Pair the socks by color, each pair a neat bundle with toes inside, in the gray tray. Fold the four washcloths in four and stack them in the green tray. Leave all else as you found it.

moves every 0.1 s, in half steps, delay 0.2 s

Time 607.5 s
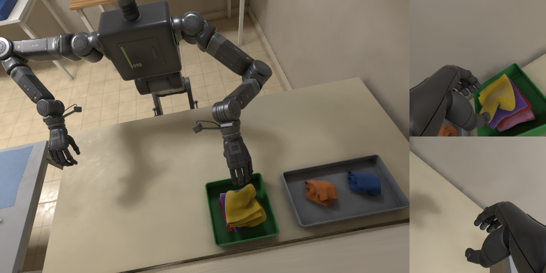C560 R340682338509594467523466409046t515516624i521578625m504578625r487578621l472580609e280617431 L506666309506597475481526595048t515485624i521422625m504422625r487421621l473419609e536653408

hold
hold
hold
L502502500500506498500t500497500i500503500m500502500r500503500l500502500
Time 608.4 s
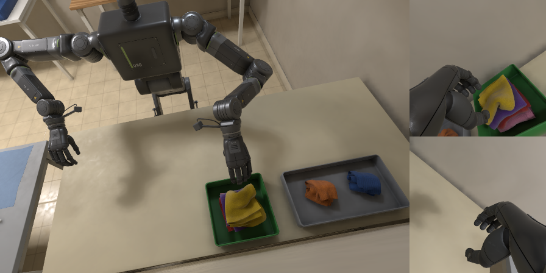C560 R340682338509594467523466409046t515516624i521578625m504578625r487578621l472580609e280617431 L505666309506596474488526596039t516478624i521425625m504423625r487424621l473422609e537652409

L507510494500528490500
L507512494501530489500
L506512492501532489500
L504510493500534490500
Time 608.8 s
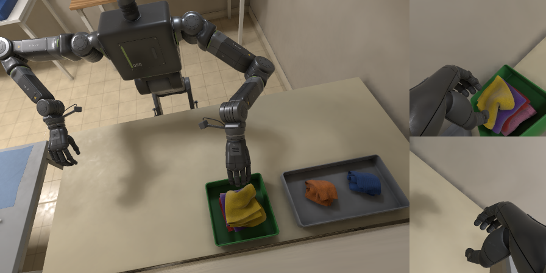C560 R340682338509594467523466409046t515516624i521578625m504578625r487578621l472580609e280617431 L506668308508596473507526596041t515481624i521425625m504425625r487424621l473422609e539650411

L504514493500536490500
L507514494499536488500
L506514492501536487500
L504512493501538487500
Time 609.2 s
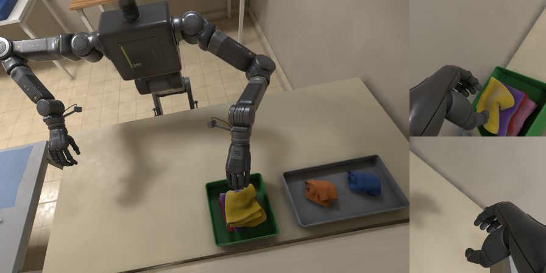C560 R340682338509594467523466409046t515516624i521578625m504578625r487578621l472580609e280617431 L507671306509596472531524592041t515481624i521425625m504425625r487424621l473422609e540649412

L502512493501538487500
L505514495499538488500r500501500l500501500
L505514495499534488500t501496500i500502500m500501500
L504514493500530490500t500499500i500501500r500501500
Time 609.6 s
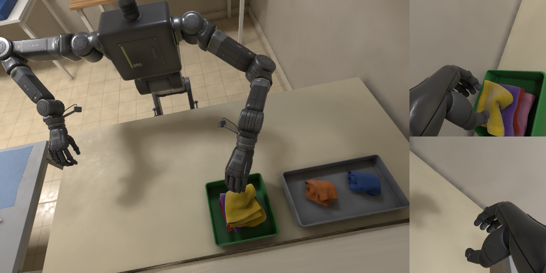C560 R340682338509594467523466409046t515516624i521578625m504578625r487578621l472580609e280617431 L508674304509595470555520581041t515481624i521425625m504425625r487424621l473422609e539648410

L502514493501528489500t501496500i500502500m500501500
L504516493501528489500t500501500i500499500
L504516493500528490500i500499500
L504518491500528492500i500499500
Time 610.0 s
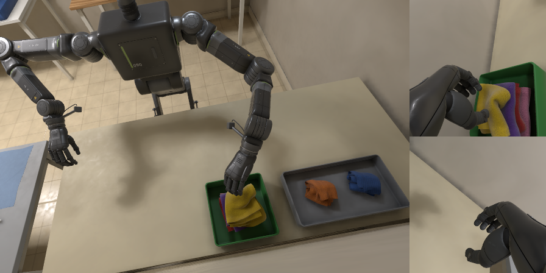C560 R340682338509594467523466409046t515516624i521578625m504578625r487578621l472580609e280617431 L509677303510594468573515567038t515479624i521426625m504426625r487425621l473423609e537648407

L504516493500530490500
L504516493500530490500
L504516493500530490500
L502518493501530489500
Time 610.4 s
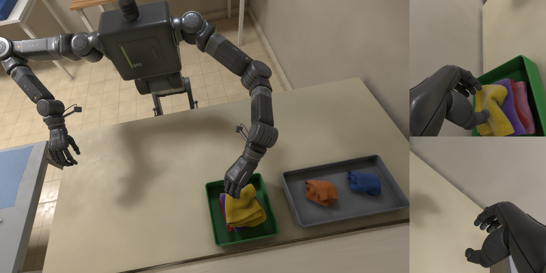C560 R340682338509594467523466409046t515516624i521578625m504578625r487578621l472580609e280617431 L509680301509594466584510553039t515480624i521426625m504426625r487425621l473423609e534648402

L501516496501530489500
L501516498500528490500
L502516500500518494500
L502516500
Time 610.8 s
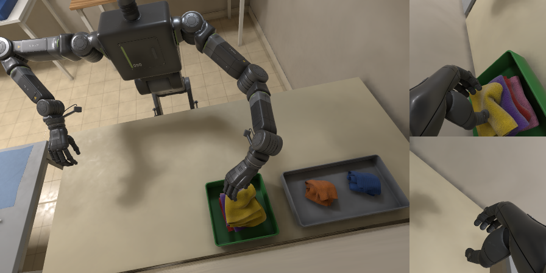C560 R340682338509594467523466409046t515516624i521578625m504578625r487578621l472580609e280617431 L510684300509593465595503531039t515480624i521426625m504426625r487425621l473423609e529648397

L502518500
L502520500
L502518500
L502516500
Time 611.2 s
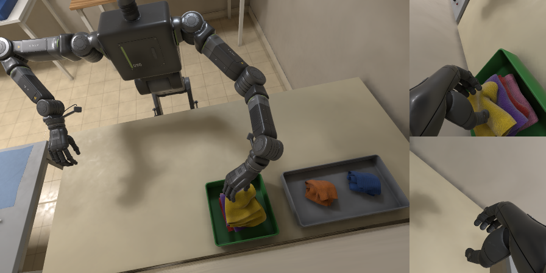C560 R340682338509594467523466409046t515516624i521578625m504578625r487578621l472580609e280617431 L510688299509593464597500524039t515480624i521426625m504426625r487425621l473423609e527648395

L500516500
L500516500
L500512500
L502508500
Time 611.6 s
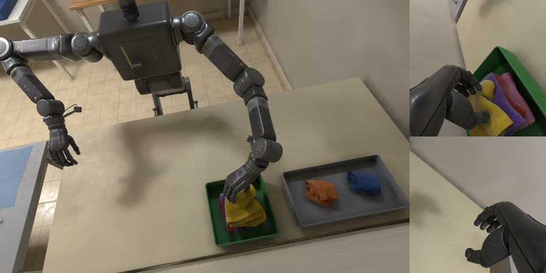C560 R340682338509594467523466409046t515516624i521578625m504578625r487578621l472580609e280617431 L510692299509593464597500524039t515480624i521426625m504426625r487425621l473423609e526649394

L502504501
hold
hold
Lt500501500
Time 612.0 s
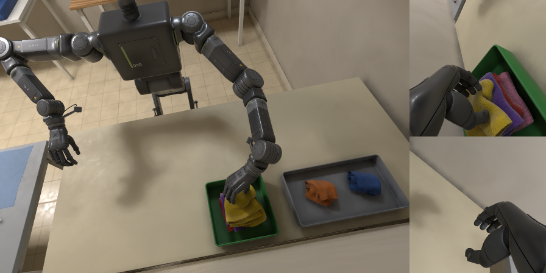C560 R340682338509594467523466409046t515516624i521578625m504578625r487578621l472580609e280617431 L510694299509593464597500524039t515480624i521426625m504426625r487425621l473423609e525650394

hold
Lt500501501
hold
L500498502
hold
hold
Lt500499499
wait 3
L499500502t500504500i500496500m500496500r500496500l500496500
L499504502
L499506502498502499500
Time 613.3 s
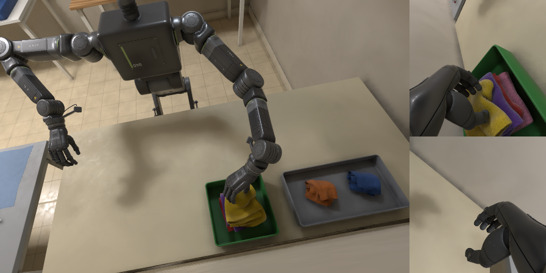C560 R340682338509594467523466409046t515516624i521578625m504578625r487578621l472580609e280617431 L510694299509593464597500524040t515480624i521426625m504426625r487425621l473423609e526650395

L499506504t500503500i500498500m500498500r500498500l500498500
L499504504t501509500i500493500m500493500r500493500l500494500
L501504504t501516500i500488500m500488500r500488500l500489499
L499502504t501522499i500484500m500484500r500485500l500487497
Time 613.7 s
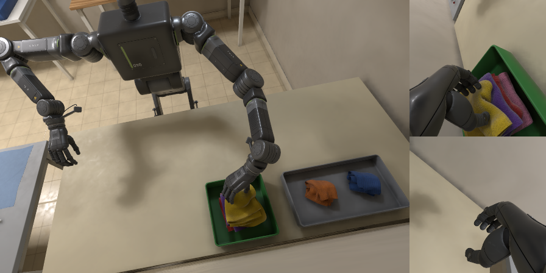C560 R340682338509594467523466409046t515516624i521578625m504578625r487578621l472580609e280617431 L510695299509593463597499523048t514484624i521422625m504422625r487421621l473419609e526651395

L499500504t501521498i500488500m500488500r500488500l500491497
L500498506t501515498l500495498
L500498506t500504500
L500500506t499494501
